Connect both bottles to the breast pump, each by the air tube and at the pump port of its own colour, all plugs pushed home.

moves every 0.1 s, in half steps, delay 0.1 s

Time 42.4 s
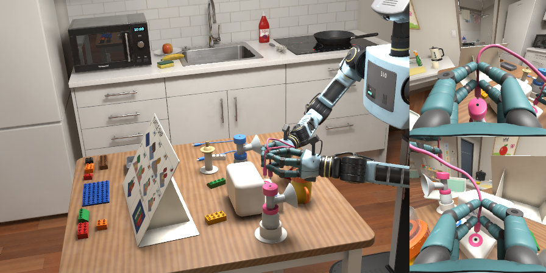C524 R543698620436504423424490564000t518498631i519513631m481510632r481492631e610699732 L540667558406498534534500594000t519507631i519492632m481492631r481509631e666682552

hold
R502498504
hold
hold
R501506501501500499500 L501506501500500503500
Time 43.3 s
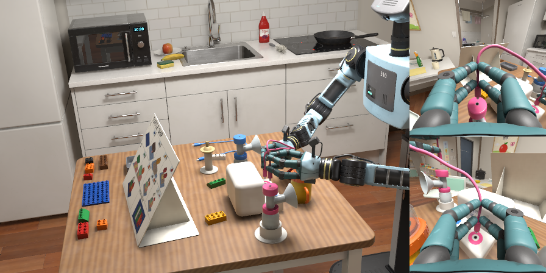C524 R543700621435506424424490564000t518498631i519513631m481510632r481492631e610699732 L540669558406497534534501594000t519507631i519492632m481492631r481509631e666685554

R503514503 L501516501
R501514501 L502512504
R501512501 L503510503
R501512501 L503512503
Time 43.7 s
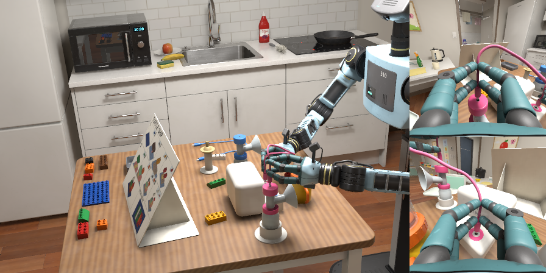C524 R543703621435507424424490564000t518498631i519513631m481510632r481492631e611700732 L540672558406496534534501594000t519507631i519492632m481492631r481509631e666687556

R503510503 L501510501
R502508504 L500508503
R500506503 L500506503
hold
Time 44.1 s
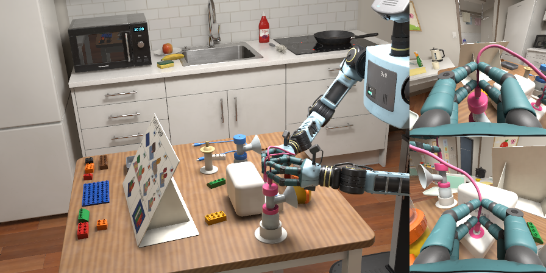C524 R543704621435506424424490564000t518498631i519513631m481510632r481492631e613701731 L540673558406495534534501594000t519507631i519492632m481492631r481509631e666688557

hold
hold
R499510501 Lt500481490i500530482m500526485r500474485
R499518501 L499504501t500477486i500535475m500532479r500468479
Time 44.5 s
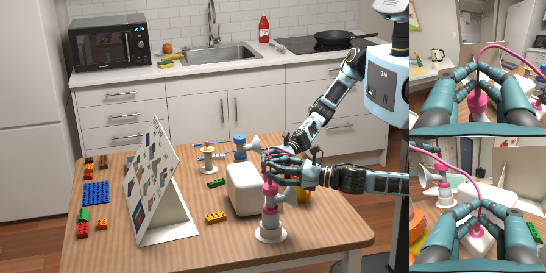C524 R543705621435506424424490564000t518498631i519513631m481510632r481492631e613701731 L540674558406495534534501594000t519507631i519492632m481492631r481509631e665688557

R499526501e520514486 L497506500t500476485m500532478r500468478
R496532502e525516484 L494506500i500536474
R496534502e525516484 L493508499t500478487i500534475
R493540502 L491508498t500479487
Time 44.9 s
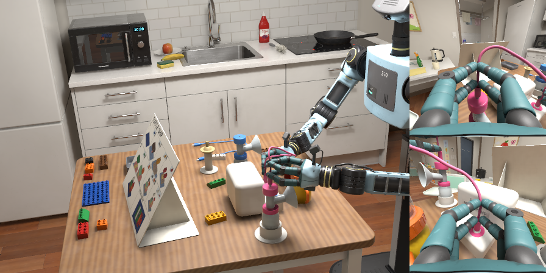C524 R543706621436505424424490564000t518498631i519513631m481510632r481493631e615702729 L540674558406495534534501594000t519504630i519493632m481492631r481509631e665689558

hold
Ri500493497 L493510499
R495518503t500506498i500492497m500487495r500510496 L497514500
R496508502t500505498i500493497m500489495r500508497 L497518500
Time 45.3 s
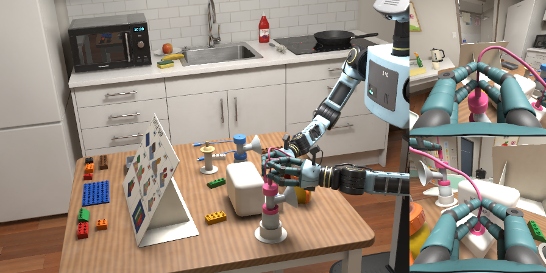C524 R543707621436504424424490564000t518498630i519513631m481510632r481493631e617704728 L540674558406495534534502594000t519504630i519493632m481492631r481509631e664689558

R494502500 L497524500
R496500499 L499530499
R494502497 L497536497
R493504496 L496536496
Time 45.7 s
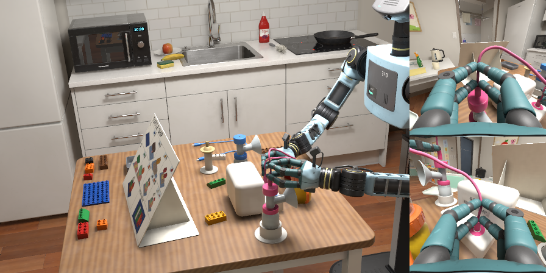C524 R543707621435506424424490564000t518498631i519514631m481510632r481493631e616703729 L541675558406494534534501594000t519504630i519493632m481492631r481509631e665690559

L496534496
L497532497
R496502499r500509496 L497520500
R500500500m500490496 L499508501
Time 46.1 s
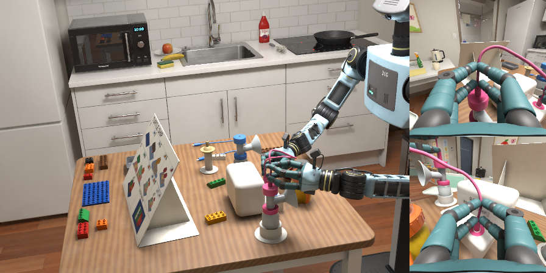C524 R543707621435506424424490564000t518498631i519514631m481509631r481493631e616703728 L541676558406493534534502594000t519504630i519493632m481492631r481509631e664691560

R501496501 L499500504
R501494501 L499496504
L500494503
hold
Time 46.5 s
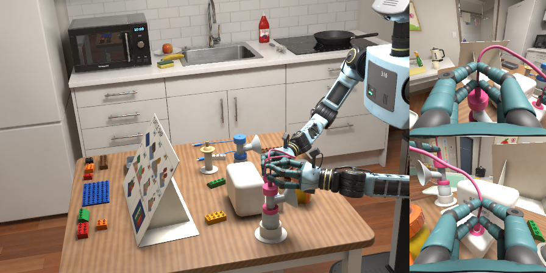C524 R543707621435507424424490564000t518498631i519514631m481509631r481493631e615703729 L540676558406495534534501594000t519504630i519493632m481492631r481509631e665690558

hold
hold
R503496503r500508496 L504498504i500534476m500531479r500469479
R503498503t500498499i500497498m500497498r500502498 L504500504t500489493i500523485m500521487r500478487
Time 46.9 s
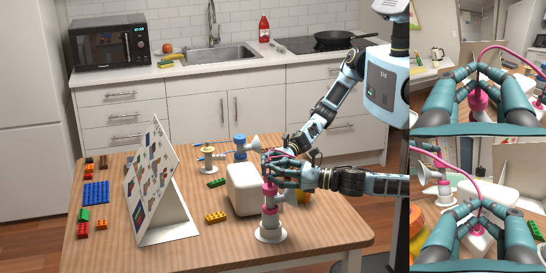C524 R543706621435507424424490564000t518498631i519514631m481509631r481493631e615703730 L540675558406496534534501594000t519504630i519493632m481492631r481509631e666689558

R508498509t500485501i500506500m500509500r500490500 L511498499t500507499i500500496m500500497r500500497
R515496516t500477500i500512500m500517500r500482500 L520496496t500508501i500495499m500496500r500503500
R526494528501498499500t500479500i500513501m500517500r500482501 L539492489499500499500t500520502i500480500m500482501r500517501
R535490536503496497500t500488500 L556490483498500496500t500532501i500468501m500468500r500532500
